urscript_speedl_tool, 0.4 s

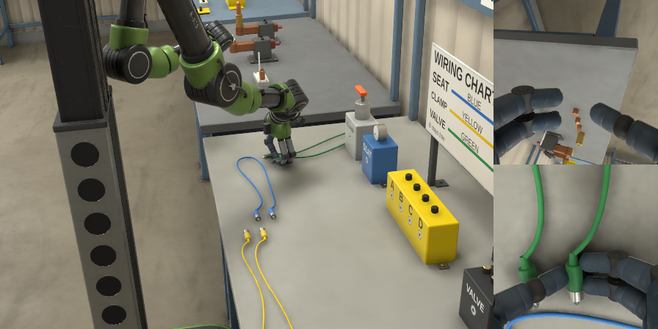R 50 848 1703, 0 100 0, 50 0 -86, 9, tips 0 -14 129, 12 12 131, -12 12 131. L -135 716 1986, 22 83 51, -97 22 5, 23, tips 0 21 129, 12 -19 130, -12 -19 130. Base. Camera 849, -2 45 89, 100 5 0

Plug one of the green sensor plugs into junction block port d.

speedl(in_tool([-0.001, 0.000, -0.001, 0.00, 0.00, -0.01]), a=5) # right
rq_move(255) # right
set_thumb([0.000, 0.017, -0.012]) # right
set_index([0.000, -0.014, -0.009]) # right
set_middle([0.000, -0.014, -0.007]) # right
speedl(in_tool([0.000, 0.000, 0.000, 0.00, 0.00, 0.00]), a=5) # left
rq_move(207) # left
set_thumb([0.000, 0.000, 0.000]) # left
set_index([0.000, 0.000, 0.000]) # left
set_middle([0.000, 0.000, 0.000]) # left
set_base([0.000, 0.000, 0.000])
